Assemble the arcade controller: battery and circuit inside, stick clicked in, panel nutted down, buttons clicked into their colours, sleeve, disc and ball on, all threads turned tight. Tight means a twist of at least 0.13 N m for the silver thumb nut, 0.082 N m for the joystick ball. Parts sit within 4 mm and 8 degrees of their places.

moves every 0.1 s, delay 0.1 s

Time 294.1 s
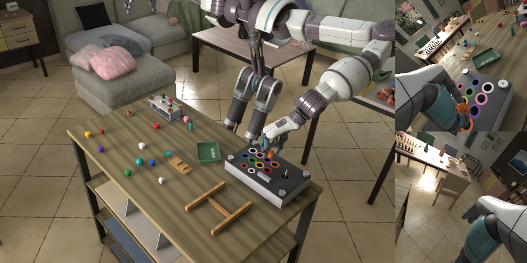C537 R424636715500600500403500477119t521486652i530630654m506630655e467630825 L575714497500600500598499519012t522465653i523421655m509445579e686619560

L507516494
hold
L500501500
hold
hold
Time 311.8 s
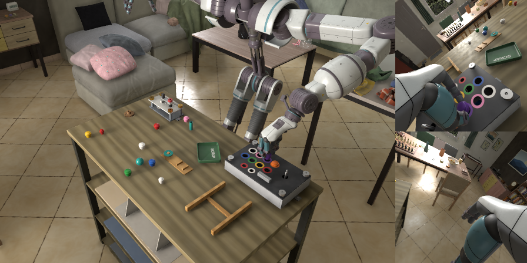C537 R424636715500600500403500477119t521486652i530630654m506630655e467630825 L571719504502600501586498551011t522462653i524418655m509444578e686617561

L500507499
L501508500
L501508500
L500505500
hold
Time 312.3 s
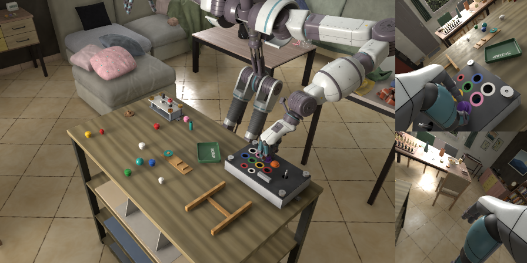C537 R424636715500600500403500477119t521486652i530630654m506630655e467630825 L571722503503600502586497551010t522462653i524418655m509444578e686618560

hold
Lt501495499i500504499
Lt500501500i500501500
L500500500500500499500i500499500
hold
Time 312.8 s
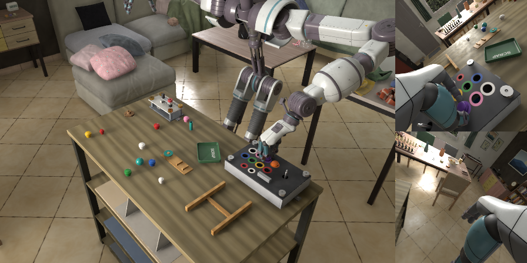C537 R424636715500600500403500477119t521486652i530630654m506630655e467630825 L571722503503600501586497551012t521464654i523418655m509444578e686618560

Lt500501500i500499500
Li500498500
Lt500504500i499496500
Lt500503500i499495500
Li500496500
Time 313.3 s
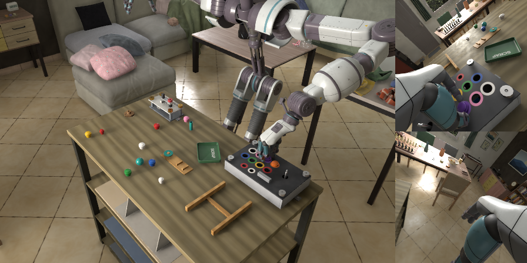C537 R424636715500600500403500477119t521486652i530630654m506630655e467630825 L571722503504600501586496551016t521466654i523415655m509444578e685619559

Li500497500
L500496500
L500488500
L500486500t500502500i500501500m500501504
L500491500i500502500m500501508
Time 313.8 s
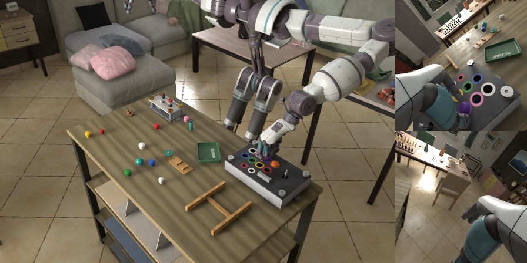C537 R424636715500600500403500477119t521486652i530630654m506630655e467630825 L571719503504600501586496551019t521467654i523411655m509444579e686617560

Li500503500m500501510
Lm499500509
Lm499500506
L500500500500500501500t501497499m500500504
L499500500499500502500t500494499i500504500
